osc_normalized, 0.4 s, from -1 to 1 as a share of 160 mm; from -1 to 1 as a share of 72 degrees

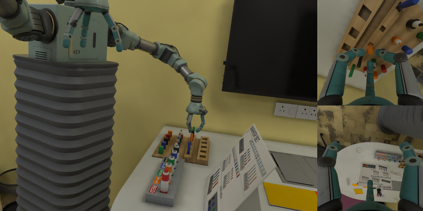R 377 -241 517, 0 0 -100, 0 100 0, 142, tips 0 -82 147, 71 41 147, -71 41 147. L 406 491 114, 0 0 -100, -7 -100 0, 30, tips 0 23 147, 20 -12 147, -20 -12 147. Base. Camera 957 -818 534, -50 84 -21, 85 52 9

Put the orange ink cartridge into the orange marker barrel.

[0.000, 0.000, 0.000, 0.000, 0.000, 0.000, -1.00, 0.000, 0.000, 0.000, 0.000, 0.000, 0.000, 0.000, 0.000, 0.000, -0.007, -0.001, -0.091, 0.000, 0.000, 0.000, 0.73, 0.000, -0.032, 0.000, -0.032, 0.020, 0.000, 0.032, 0.019, 0.000, 0.000, 0.000, 0.000]
